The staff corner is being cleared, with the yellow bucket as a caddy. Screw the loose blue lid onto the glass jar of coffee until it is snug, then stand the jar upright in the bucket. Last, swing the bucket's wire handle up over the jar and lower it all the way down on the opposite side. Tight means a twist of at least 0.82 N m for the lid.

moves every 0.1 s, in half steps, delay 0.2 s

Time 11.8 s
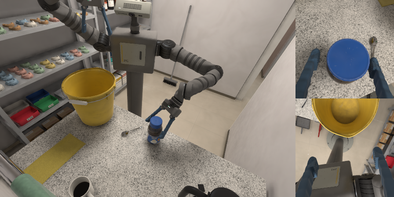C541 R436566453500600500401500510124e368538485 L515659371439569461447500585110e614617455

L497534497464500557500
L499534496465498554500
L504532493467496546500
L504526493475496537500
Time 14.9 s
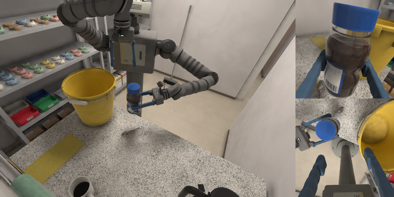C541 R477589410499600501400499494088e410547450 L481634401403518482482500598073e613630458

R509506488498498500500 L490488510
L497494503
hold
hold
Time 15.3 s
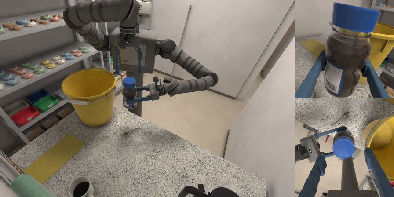C541 R481592406500600500400500493088e414548449 L477631405402517487486500599073e612631457

hold
R502510502
R502524502
R502548500
R502566500
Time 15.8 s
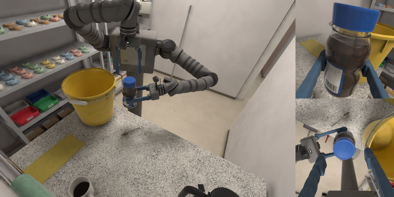C541 R481593406500600500400500493088e413548449 L477630405402517487486500599073e612631457

R502574500
R502572500
R502556500
R500538500
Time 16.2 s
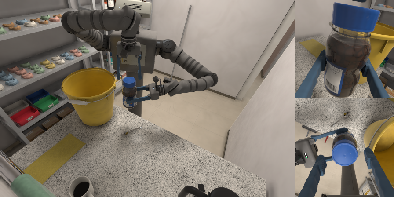C541 R482603406500600500400499492088e410554445 L477630405402517487486500599073e612631457

R500520500
hold
hold
R500502500500500500462
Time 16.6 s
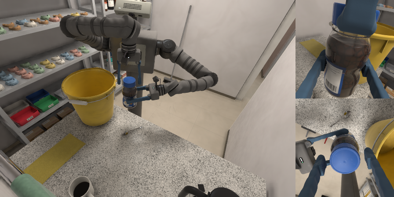C541 R482608406500600500400500492088e409557444 L477630405402517487486500599073e612631457

hold
hold
hold
hold
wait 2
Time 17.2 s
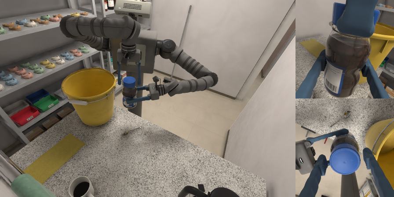C541 R482609406500600500400500492064e409557443 L477630405402517487486500599073e612631457

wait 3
R500500500500528500500
R500500500500558500500e497512493
R500500500500594500500
R500502500500618500500
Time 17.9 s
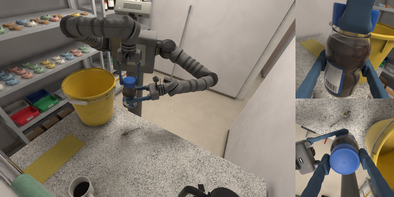C541 R482609406500600500400500498063e409557443 L477630405402517487487500599073e612631457

R500502502500632500500
R500502502500638500500
R500502502500640500500
R500502500500640500500e498518489
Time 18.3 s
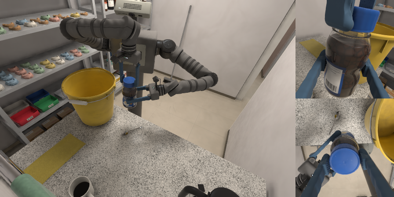C541 R482609406500600500417500556063e408559442 L477630405402517487487500599073e612631457

R500502500500640500500e498520489
R500502500500640500500e499522487
R500502502500640500500
R500502502500640500500
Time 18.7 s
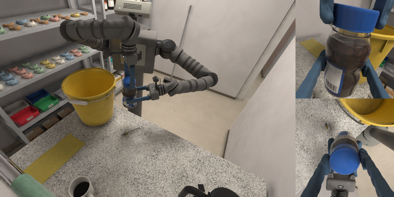C541 R482609406500600500478500598063e408562441 L477630405402517487487500599073e612631457

R500502502502642500500
R500502502502642500500
R500502502502642500500e503524488
R500502502502640500500
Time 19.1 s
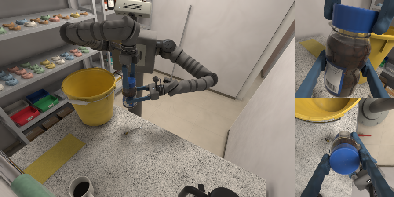C541 R482609406500600499552501586063e408564439 L477630405402517487487500599073e612630457

R502502502500640500500 L500498498500498500500
R502502502500640500500
R502502502502640500500
R502502502502640500500e505530487
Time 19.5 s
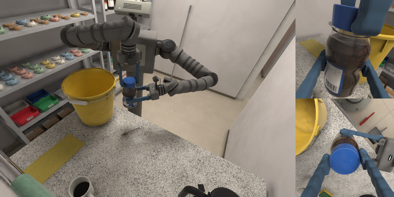C541 R482609406500600499596500526063e408568438 L477630405402517487486500599073e612630457

R502502502502640498500
R502502502502640500500
R502502502502640500500
R502502502502638500500e504518493
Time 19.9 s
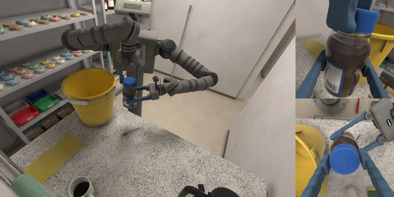C541 R482609406500600499588500453063e409572436 L477630405402517486486500599073e612630457

R502502502500626500500e501508496
R502502502500608500500
R502502502500574500500e500498500
R502502500500546498500
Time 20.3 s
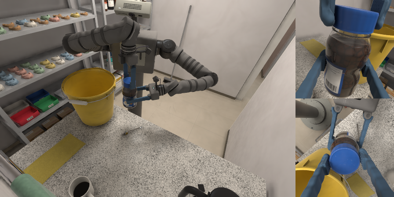C541 R482609406500600499536500407063e410574435 L478631405402517487487500599073e612631457

hold
hold
hold
hold
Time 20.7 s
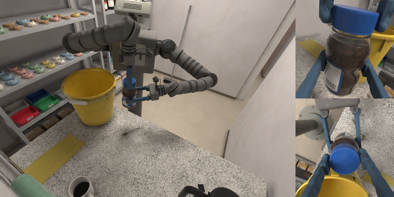C541 R482609406500600499514499401063e409574435 L477630406402517489489500599072e611631456

R500502500502518498500
R500502500502528500500
R500502500502528500500
R500504500500522500500
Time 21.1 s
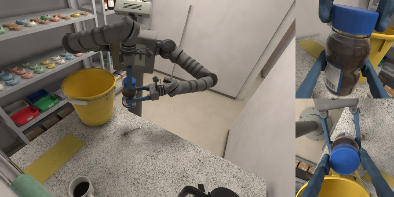C541 R482609406500600500510500401063e409574435 L477630406402517490490500599072e611632456

hold
hold
hold
hold
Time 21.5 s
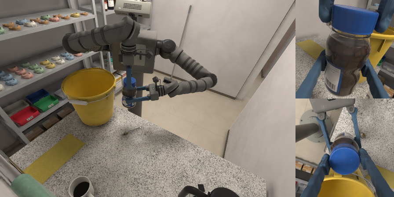C541 R482609406500600500505500400063e410574435 L477630406402517491491500600071e611632456

L503500495500490498536
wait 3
R502500500
hold
R500488500500500500500 L504500499
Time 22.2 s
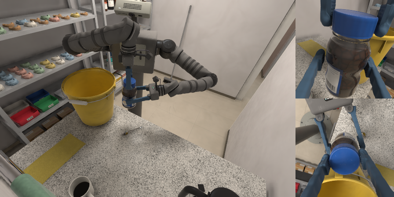C541 R482610406500600500500500400063e409575435 L477630405402517488488500599108e612631456

R498476500 L512500501
R494452501 L528498504
R487422503500502500500 L549496509
R483392504e505408540 L572494510
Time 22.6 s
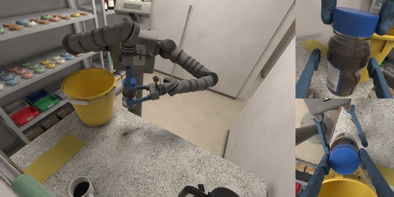C541 R482609406500600500500500400063e410573435 L478630405402517487486500599108e613630458

R478364505498504500500e510388554 L589492514
R467356509e506384563 L597492514
R454366512498504500500e494390570 L593490515
R429392516498504500500e466412566 L577492512
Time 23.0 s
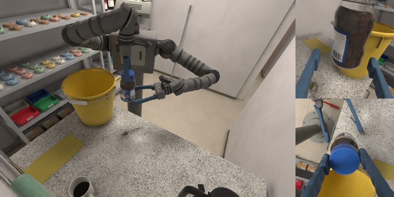C541 R479593406500600501499501400063e411558442 L489629407403518486486500599108e620627468

R403424521498504500500e432434562 L557492509
R379452528500504500500e400456559 L536496506
R359474531500504500500e382476559
R355494533502504500500
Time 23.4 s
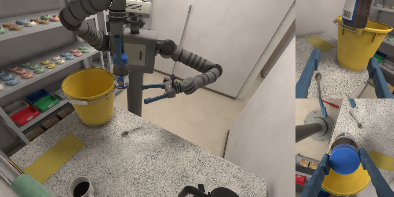C541 R468576409500600499497499400063e403546452 L502628408403518486486500599108e625623476

R358516531 L502500500
R370542530502504500500
R385570527
R403598521500504502500
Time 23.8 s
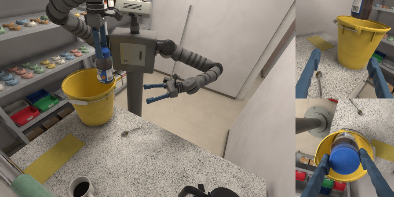C541 R445576414500600499495500400063e382547460 L503628409402517486486500599108e625623477

R422618517502504502500
R442632513502504500500
R461642510502504500500
R476648507502504500500
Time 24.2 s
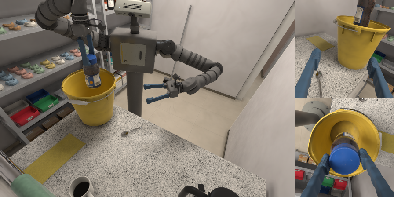C541 R430591417500600499493499400063e366560462 L503628409402517486486500599108e625623477

R489652504500504500500
R495652503502504500500
R500650502500504500500
R500640502
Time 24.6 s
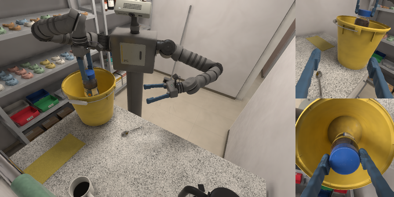C541 R426615418500600499490499400063e358576460 L503628409402517486486500599108e625623477

R502624502500502500500
R500598502
R502572502
R500546500
